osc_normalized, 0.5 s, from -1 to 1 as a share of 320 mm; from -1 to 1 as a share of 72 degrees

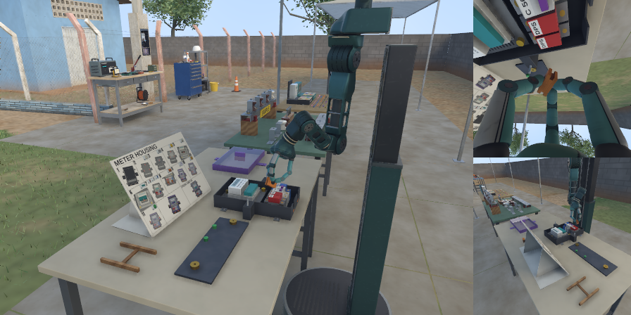R 276 296 156, 16 53 -83, -73 63 27, 14, tips 0 -24 153, 9 5 148, -9 5 148. Base. Camera 19 1389 646, 33 -88 -34, -94 -35 0

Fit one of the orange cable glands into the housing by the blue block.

[-0.046, -0.085, -0.032, -0.154, 0.033, 0.301, 1.00, 0.000, 0.000, 0.000, 0.000, 0.000, 0.000, 0.000, 0.000, 0.000, -0.004, 0.000, 0.000]
